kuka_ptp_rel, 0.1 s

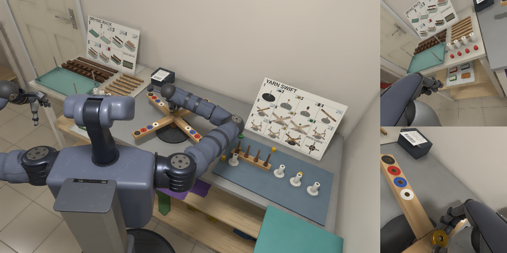R joints 86 43 -78 110 53 -96 82, 567 -184 141, 1 0 -100, 94 -35 1, 23, tips 15 27 124, 23 65 125, 5 66 125, -10 43 56, -22 42 51. L joints 80 98 -49 132 90 -82 37, 380 372 242, 0 0 -100, -100 0 0, 96, tips 15 12 123, 21 -106 124, 4 -106 125, -13 -107 122, -28 -104 102. Torso joints 619. Base. Camera -444 -218 1009, 72 -4 -69, 1 -100 7

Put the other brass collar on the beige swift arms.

R: PTP_REL {A1 -0.62, A2 0.04, A3 -0.28, A4 0.03, A5 -0.62, A6 0.46, A7 0.23}
R: GRIP(8.8)
